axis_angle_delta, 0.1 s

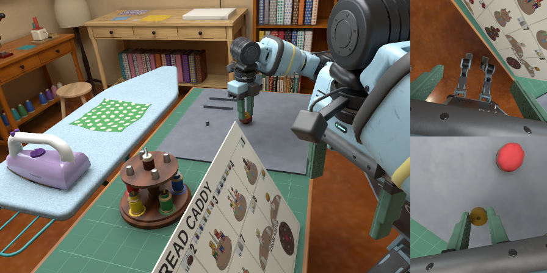R 210 -559 98, 0 -1 -100, -93 -36 1, 27. L 362 53 299, 0 0 -100, 0 -100 0, 110. Base. Camera 618 301 592, -25 -82 -52, -94 33 -7

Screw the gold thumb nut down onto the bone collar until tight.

right position: 4.7 2.2 1.5; rotation: 0.00 0.00 1.00 6.5; gripper: 2.3
left position: 0.0 0.0 0.0
base: 0.0 0.0 0.0
